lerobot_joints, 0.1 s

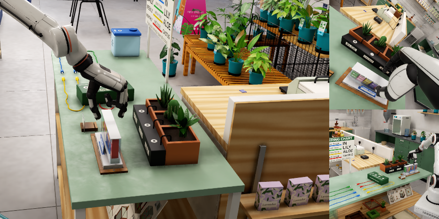R joints 56 25 91 27 43 -73, 521 -500 151, 4 -1 -100, 94 -33 4, 33, tips 21 29 176, 22 105 178, 9 62 105, -14 57 92, -30 55 84. Torso joints 505. Base. Camera -108 -1657 773, 54 73 -41, 82 -56 7
{"j1.pos": 56.0, "j2.pos": 24.5, "j3.pos": 91.4, "j4.pos": 27.4, "j5.pos": 43.3, "j6.pos": -73.4, "grip.pos": 24, "thumb_x.pos": 21.2, "thumb_y.pos": 29.0, "thumb_z.pos": 176.4, "index_x.pos": 21.8, "index_y.pos": 104.7, "index_z.pos": 178.4, "middle_x.pos": 8.7, "middle_y.pos": 61.8, "middle_z.pos": 104.8, "ring_x.pos": -13.6, "ring_y.pos": 57.2, "ring_z.pos": 91.6, "little_x.pos": -30.1, "little_y.pos": 55.2, "little_z.pos": 83.9, "t1.pos": 505.0, "forward.pos": 0.0, "left.pos": 0.0, "turn_left.pos": 0.0}

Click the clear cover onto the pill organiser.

{"j1.pos": 57.4, "j2.pos": 19.5, "j3.pos": 92.0, "j4.pos": 23.3, "j5.pos": 48.5, "j6.pos": -72.3, "grip.pos": 24, "thumb_x.pos": 21.3, "thumb_y.pos": 29.0, "thumb_z.pos": 176.4, "index_x.pos": 21.8, "index_y.pos": 104.4, "index_z.pos": 178.3, "middle_x.pos": 8.7, "middle_y.pos": 62.0, "middle_z.pos": 105.3, "ring_x.pos": -13.6, "ring_y.pos": 57.3, "ring_z.pos": 93.7, "little_x.pos": -30.3, "little_y.pos": 55.5, "little_z.pos": 84.8, "t1.pos": 505.0, "forward.pos": 0.1, "left.pos": 0.1, "turn_left.pos": 0.0}
